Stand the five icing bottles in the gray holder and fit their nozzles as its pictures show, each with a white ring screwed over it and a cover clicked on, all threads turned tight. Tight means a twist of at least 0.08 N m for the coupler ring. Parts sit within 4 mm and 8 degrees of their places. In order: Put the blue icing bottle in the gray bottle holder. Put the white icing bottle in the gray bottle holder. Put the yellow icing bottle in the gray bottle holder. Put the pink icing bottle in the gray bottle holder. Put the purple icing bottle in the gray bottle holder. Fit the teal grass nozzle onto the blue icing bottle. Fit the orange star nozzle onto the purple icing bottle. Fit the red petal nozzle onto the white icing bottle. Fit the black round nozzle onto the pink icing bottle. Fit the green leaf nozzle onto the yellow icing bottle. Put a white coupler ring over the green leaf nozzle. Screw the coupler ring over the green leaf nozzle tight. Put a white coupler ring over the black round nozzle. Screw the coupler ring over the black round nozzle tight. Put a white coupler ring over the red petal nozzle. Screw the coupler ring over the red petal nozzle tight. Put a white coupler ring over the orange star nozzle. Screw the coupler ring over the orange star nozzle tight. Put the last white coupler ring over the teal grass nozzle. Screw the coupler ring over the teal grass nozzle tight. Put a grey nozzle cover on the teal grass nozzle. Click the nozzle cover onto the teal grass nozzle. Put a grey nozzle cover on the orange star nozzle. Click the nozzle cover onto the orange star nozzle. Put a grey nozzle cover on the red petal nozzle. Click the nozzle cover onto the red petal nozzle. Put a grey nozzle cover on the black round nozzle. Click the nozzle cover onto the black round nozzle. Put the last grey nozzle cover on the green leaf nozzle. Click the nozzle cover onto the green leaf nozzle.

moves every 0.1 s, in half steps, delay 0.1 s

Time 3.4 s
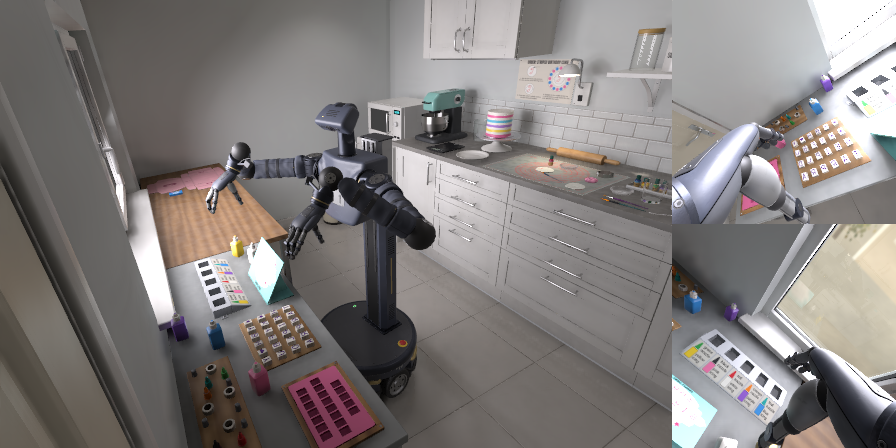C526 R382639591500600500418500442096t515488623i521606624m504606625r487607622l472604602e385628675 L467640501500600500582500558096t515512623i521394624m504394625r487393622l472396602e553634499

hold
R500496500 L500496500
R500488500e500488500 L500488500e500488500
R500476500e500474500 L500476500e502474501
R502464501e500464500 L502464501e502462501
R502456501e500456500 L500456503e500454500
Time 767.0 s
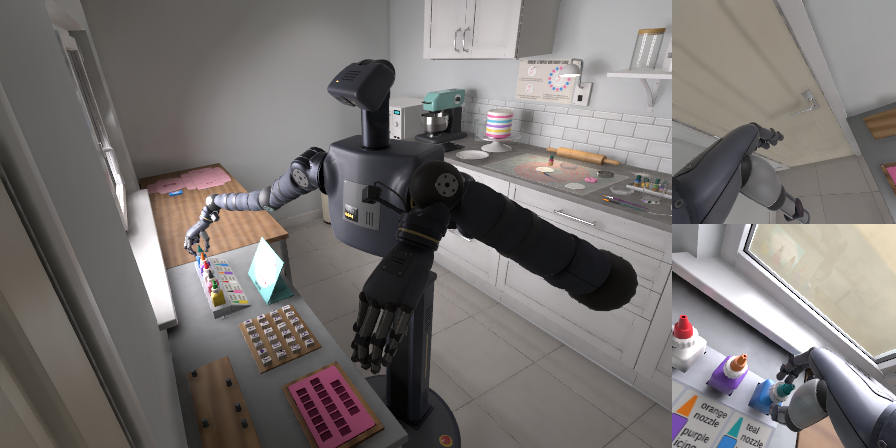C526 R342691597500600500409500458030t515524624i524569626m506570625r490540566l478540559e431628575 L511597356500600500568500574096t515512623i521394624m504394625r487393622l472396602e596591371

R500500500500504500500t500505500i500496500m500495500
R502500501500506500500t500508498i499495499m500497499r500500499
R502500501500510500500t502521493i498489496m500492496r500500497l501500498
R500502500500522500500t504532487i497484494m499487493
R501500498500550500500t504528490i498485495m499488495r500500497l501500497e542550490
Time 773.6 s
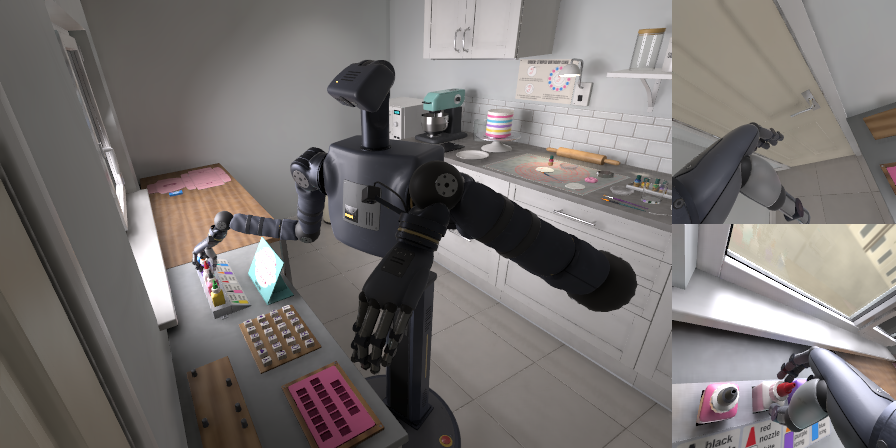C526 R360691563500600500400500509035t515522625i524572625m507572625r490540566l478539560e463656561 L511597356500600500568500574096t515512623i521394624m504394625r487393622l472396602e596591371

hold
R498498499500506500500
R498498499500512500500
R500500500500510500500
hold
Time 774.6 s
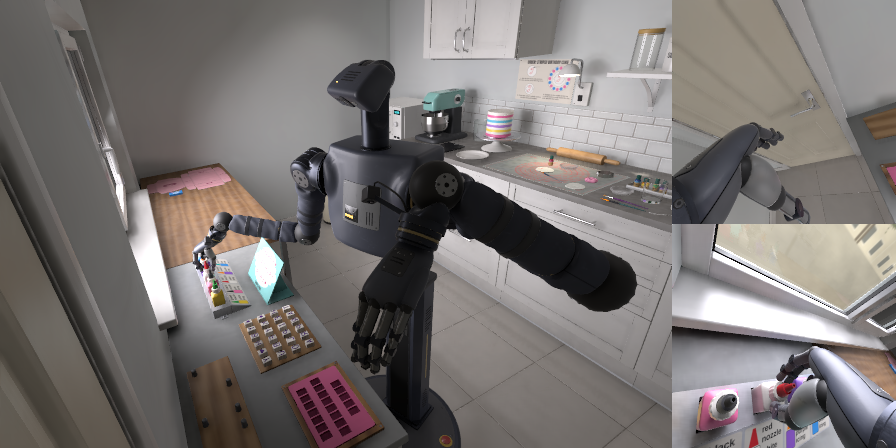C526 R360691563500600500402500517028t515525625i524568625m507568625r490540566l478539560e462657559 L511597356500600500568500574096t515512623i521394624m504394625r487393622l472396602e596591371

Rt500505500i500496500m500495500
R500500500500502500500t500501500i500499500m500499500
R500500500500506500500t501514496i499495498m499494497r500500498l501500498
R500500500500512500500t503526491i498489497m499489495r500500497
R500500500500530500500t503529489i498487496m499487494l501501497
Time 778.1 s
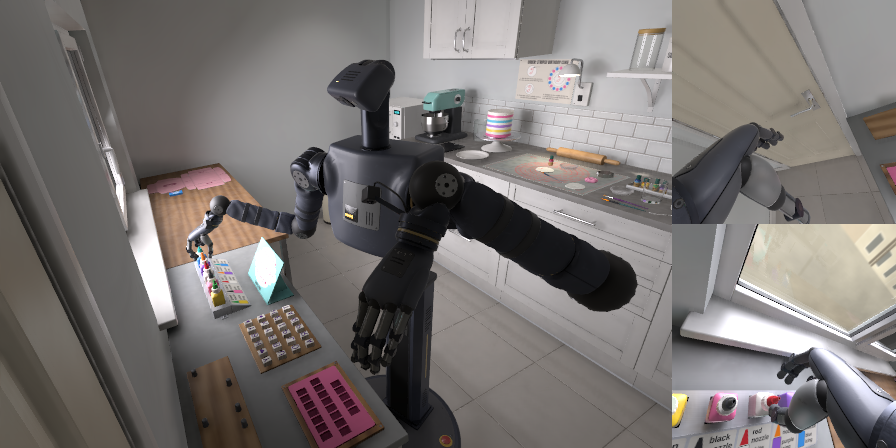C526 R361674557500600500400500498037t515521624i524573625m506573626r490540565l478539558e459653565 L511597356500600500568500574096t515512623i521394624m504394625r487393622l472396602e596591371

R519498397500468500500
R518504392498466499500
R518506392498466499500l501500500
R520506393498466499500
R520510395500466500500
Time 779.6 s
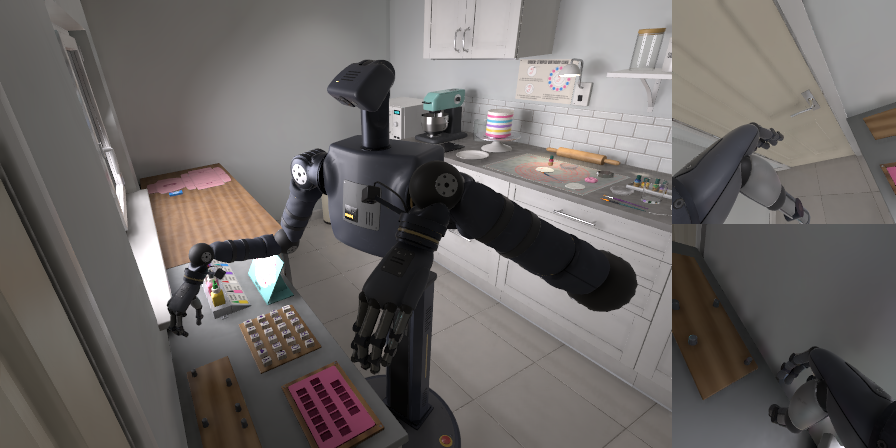C526 R377688470500600500446501416037t515521624i524573625m506573626r490540566l479539559e445658546 L511597356500600500568500574096t515512623i521394624m504394625r487393622l472396602e596591371

R516534413498466499500
R512534433498472499500
R508532458497478501500
R504522480499486502500
hold
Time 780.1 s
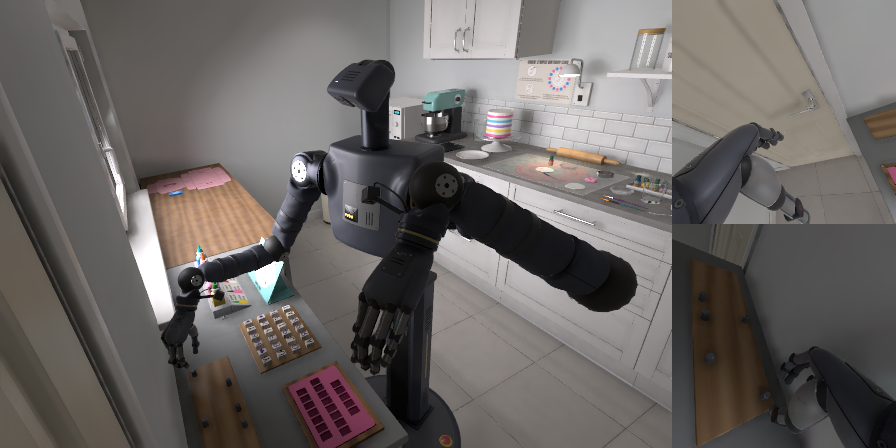C526 R380698451500600500471500404037t515521624i524573625m506573626r490540566l479539559e438657533 L511597355500600500568500574096t515512623i521394624m504394625r487393622l472396602e596591371

hold
R500500500498500499500
hold
hold
R502514501t500505500i500496500m500494500
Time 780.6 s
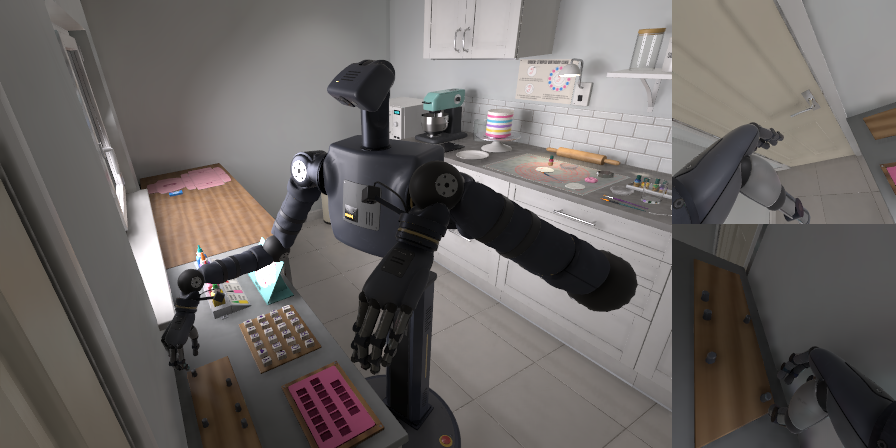C526 R380698451500600500472500404037t515521624i524573625m506573626r490540566l479539559e438657533 L511597356500600500568500574096t515512623i521394624m504394625r487393622l472396602e596591371

R502528501e511506494
R502534501t500505500i500496500e512506492
R502532501t500504500i500496500m500494499e509504495
R502530501t500504500i500496500m500494499e506504496
R500526500t500504500i500496500m500495500
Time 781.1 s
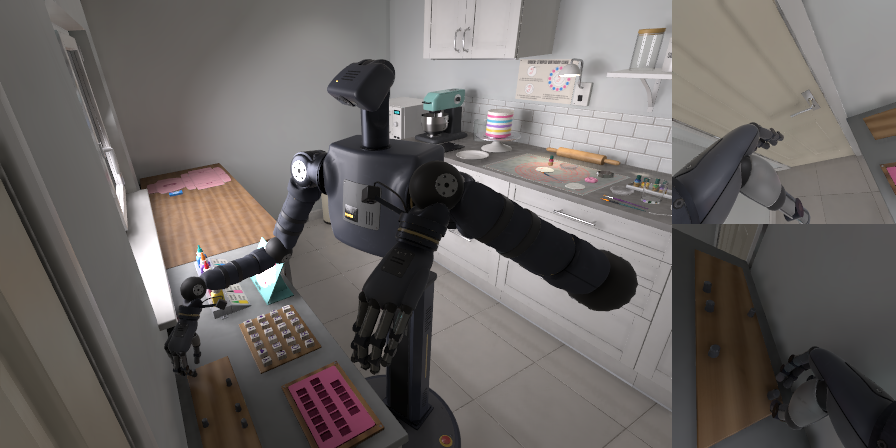C526 R381706451500600500472500404024t515527624i524568625m506565625r490540566l479539559e440658532 L511597356500600500568500574096t515512623i521394624m504394625r487393622l472396602e596591371

R500516500t500504500i500496500m500496500
R500510500t500504500i500496500m500496500
Rt500504500i500496500m500495500
Rt500504500i500496500
Rt500504500i500496500
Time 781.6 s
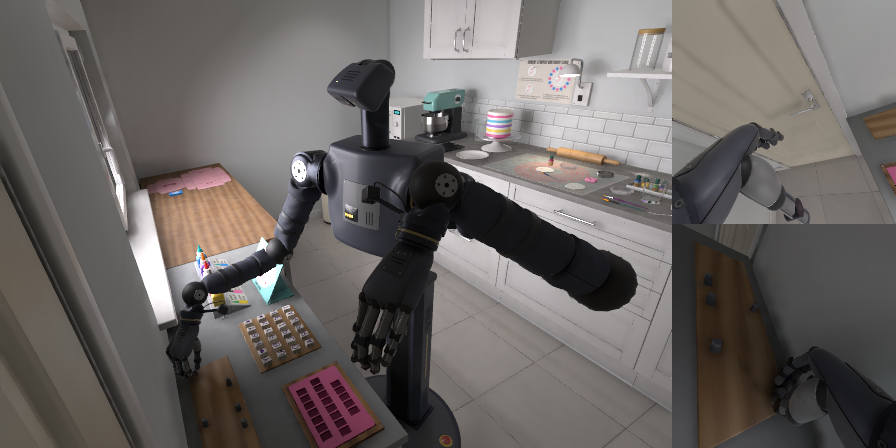C526 R381709451500600500472500404012t515532624i524561625m506558625r490540566l479539559e440659531 L511597356500600500568500574096t515512623i521394624m504394625r487393622l472396602e596591371

Rt499500500i500496500m500499500
Rt500502499i499500500m500498499
R500498500t500507498i499499499m500496498r500501499l500500499
R499482502500506500500t501511497i499498499m499494498r500500497l500500497
R498466510500512500500m499495498l501500497
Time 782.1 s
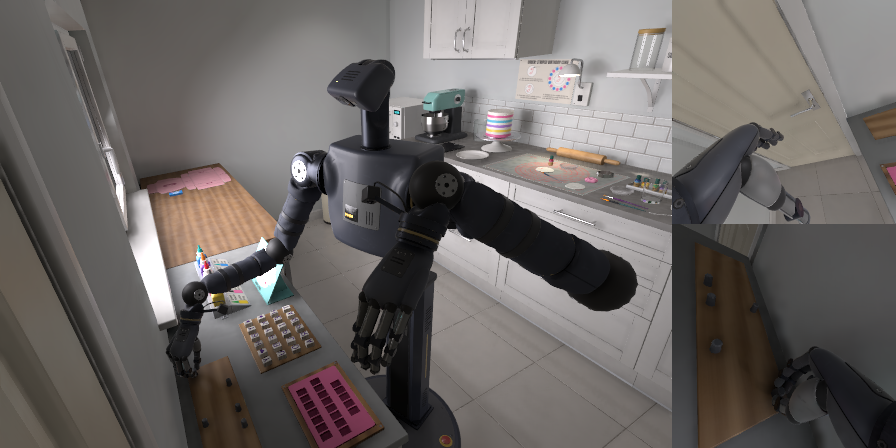C526 R381709451500600500472500404009t515534624i523558625m507557625r490540566l479539559e440659531 L511597356500600500568500574096t515512623i521394624m504394625r487393622l472396602e596591371

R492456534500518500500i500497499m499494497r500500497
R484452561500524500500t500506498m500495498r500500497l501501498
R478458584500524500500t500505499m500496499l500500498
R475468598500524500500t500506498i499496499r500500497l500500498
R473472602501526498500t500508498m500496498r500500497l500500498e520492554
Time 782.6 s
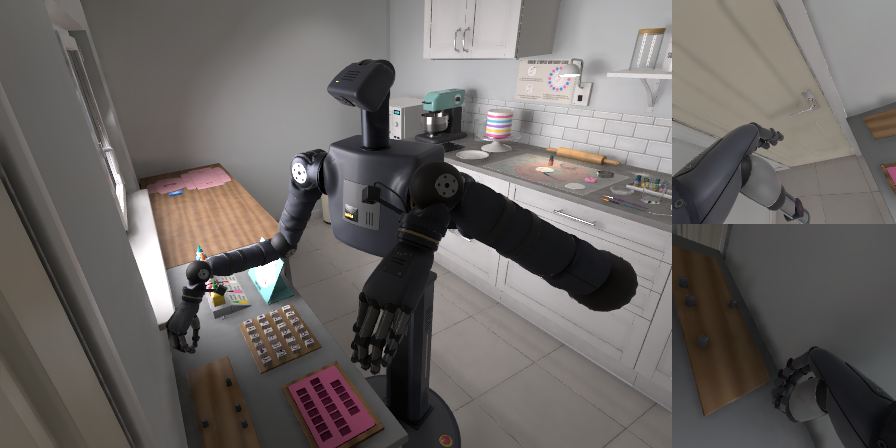C526 R377697466500600500453499412006t516536624i524558625m506555625r490540561l479540555e443658540 L511597356500600500568500574096t515512623i521394624m504394625r487393622l472396602e596591371

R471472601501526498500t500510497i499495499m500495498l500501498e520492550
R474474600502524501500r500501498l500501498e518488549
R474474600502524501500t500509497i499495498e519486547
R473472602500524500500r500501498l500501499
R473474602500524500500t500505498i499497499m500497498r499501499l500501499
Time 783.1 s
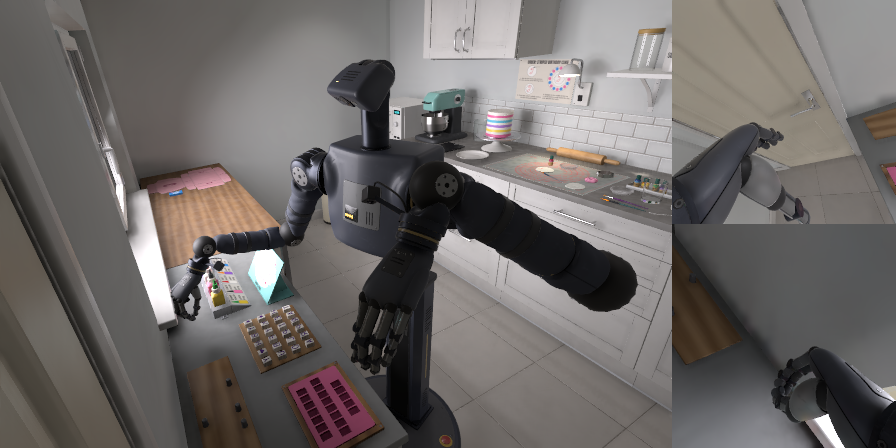C526 R369689494500600500433500426005t516536624i524558625m506555625r490541558l479540552e449655555 L511597355500600500568500574096t515512623i521394624m504394625r487393622l472396602e596591371

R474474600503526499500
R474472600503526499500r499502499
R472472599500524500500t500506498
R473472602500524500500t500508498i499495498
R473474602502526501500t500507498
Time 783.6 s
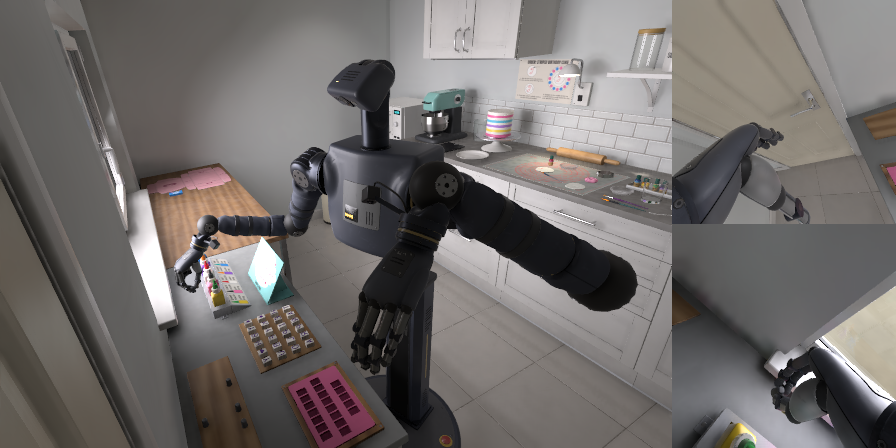C526 R362682522500600499417500444006t516536624i524559625m506554624r490543556l478541551e452651565 L511597355500600500568500574096t515512623i521394624m504394625r487393622l472396602e596591371

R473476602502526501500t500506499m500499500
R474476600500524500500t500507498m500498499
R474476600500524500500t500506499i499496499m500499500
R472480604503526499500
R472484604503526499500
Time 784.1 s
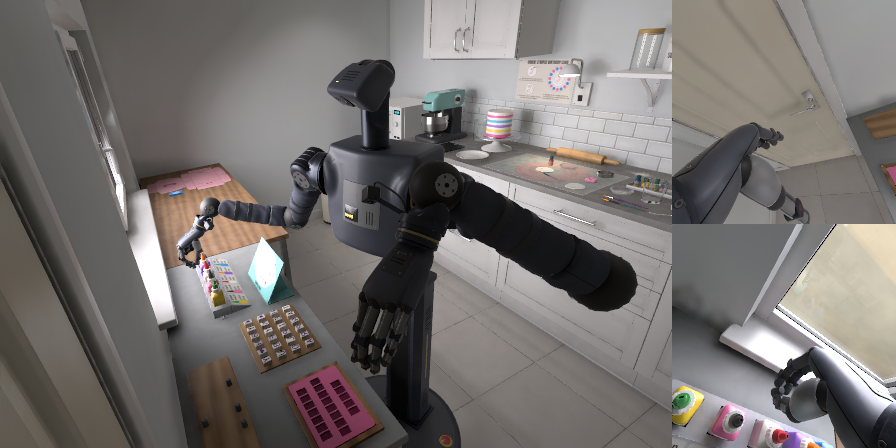C526 R355675548500600499407500463006t515536624i523558625m506555625r490543556l478541551e452646572 L511597356500600500568500574096t515512623i521394624m504394625r487393622l472396602e596591371

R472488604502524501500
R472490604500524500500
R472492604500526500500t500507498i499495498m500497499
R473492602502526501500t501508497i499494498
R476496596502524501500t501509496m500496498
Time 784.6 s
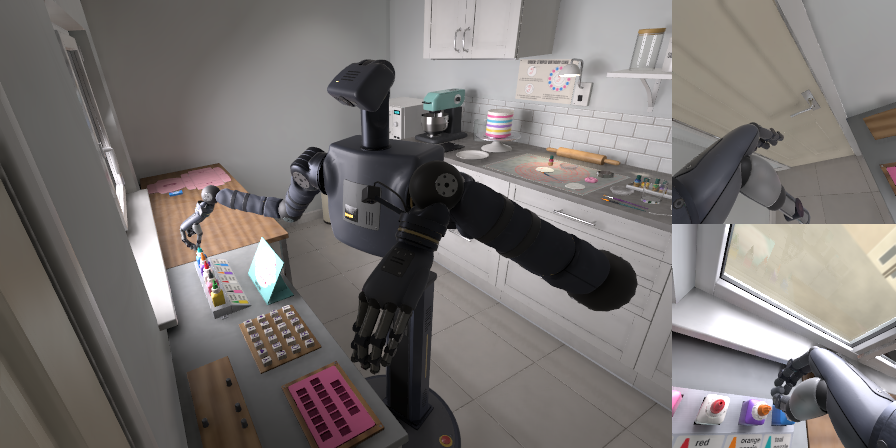C526 R347672580500600499401500490005t515536624i523558625m506555625r490543556l478541551e448640576 L511597356500600500568500574096t515512623i521394624m504394625r487393622l472396602e596591371

R478502586502524501500t501509497i499494498m500497498
R483512560502520501500
R490518533502514501500
R496512514t500507498m500498499
R498504504502502501500t500505498i499495498
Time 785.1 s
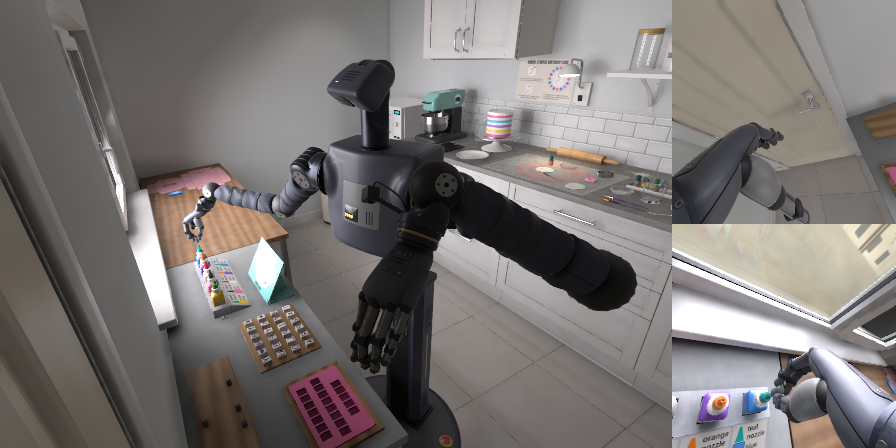C526 R342674597500600499400500507005t515536624i524558625m506555625r490543556l478541551e442636577 L511597356500600500568500574096t515512623i521394624m504394625r487393622l472396602e596591371

hold
Rm500499499
R503502499m500499500
R503510499501500507500
R504516500501500513500
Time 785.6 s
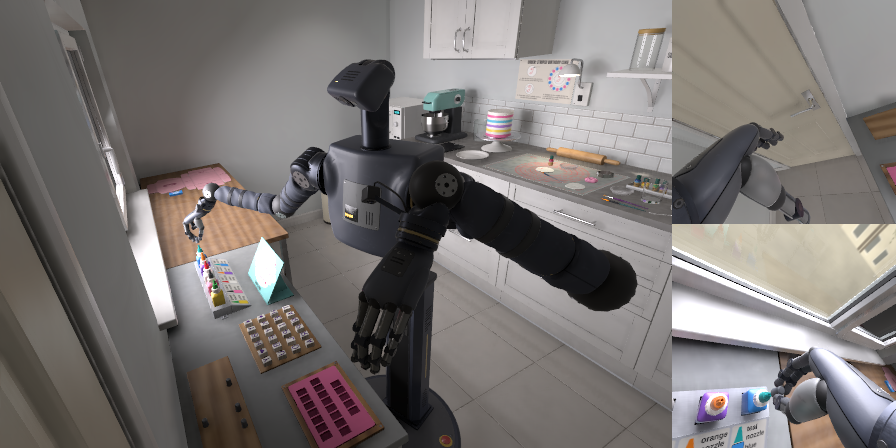C526 R342675597499600500400499508006t515536624i523558625m506555625r490543556l478541551e442636577 L511597356500600500568500574096t515512623i521394624m504394625r487393622l472396602e596591371

R504520502500500511500
R502522501
R500520500
R498516499
R498512499
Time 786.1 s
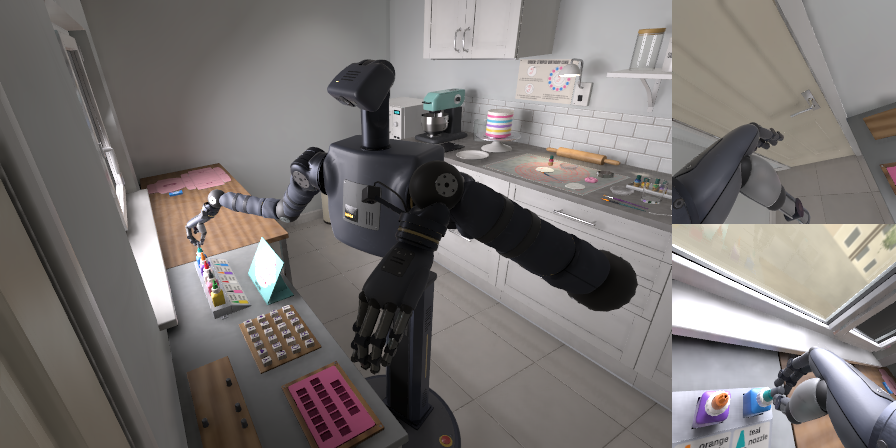C526 R342680597493600500401493508006t515536624i523558625m506555625r490543556l478541551e445640575 L511597356500600500568500574096t515512623i521394624m504394625r487393622l472396602e596591371

R500508500
hold
hold
Rt501504499i499497499
R500500500500502500500t500502500i500499500m500499500
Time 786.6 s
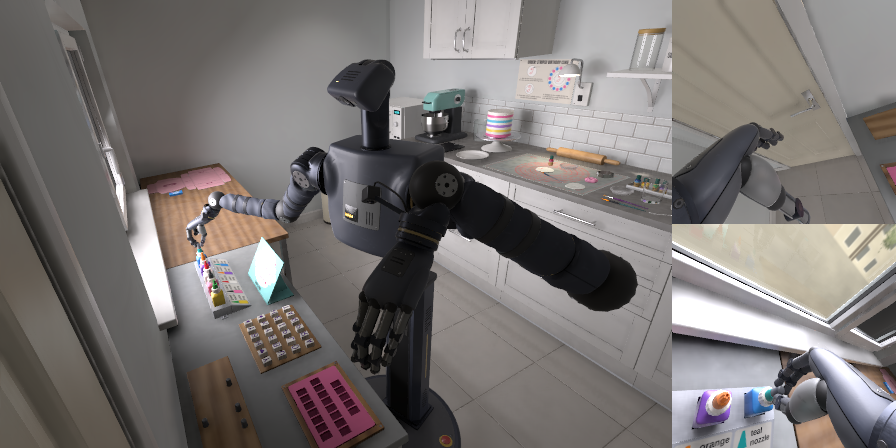C526 R342682597493600500401493508006t515536624i523558625m506555625r490543556l478541551e445640574 L511597356500600500568500574096t515512623i521394624m504394625r487393622l472396602e596591371

R500494500t500499500i500501500m500501500
R500486500500498500500t500498500i500502500m500503500
R500478500t500498500i500502500m500503500
R500476500t500498500
R500486500t500499500m500502500
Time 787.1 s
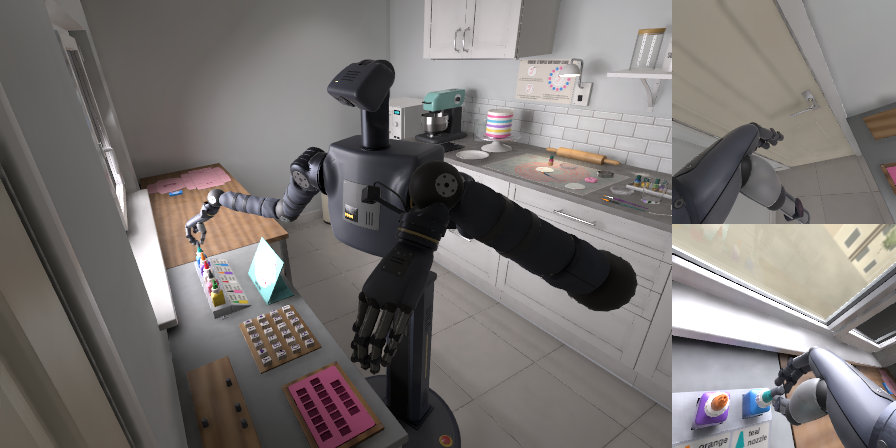C526 R342678597493600500401493507011t515533624i524560625m506558625r490543556l478541551e445640575 L511597356500600500568500574096t515512623i521394624m504394625r487393622l472396602e596591371

R500496500m500504500r500498504l500499504
Ri500501500r500499504l500499503
Rt500499500r500498507l501498506
Rt500503500i500497500m500496500r500499507l501498506
R499498497500502500500t500504500l501499505
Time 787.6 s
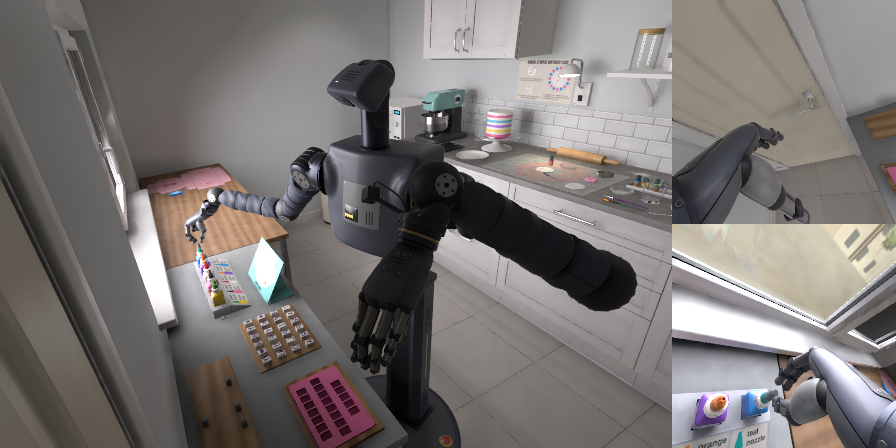C526 R342677597493600500401493507014t515533624i524561625m506561625r490541561l478540555e445639575 L511597356500600500568500574096t515512623i521394624m504394625r487393622l472396602e596591371

Ri500496500m500495500
R499500497t500503500i500496500m500495500
R498502499t500503500i500496500m500495500
Rt500503500i500496500m500495500
R500502500500498500500t500503500i500495500m500496500
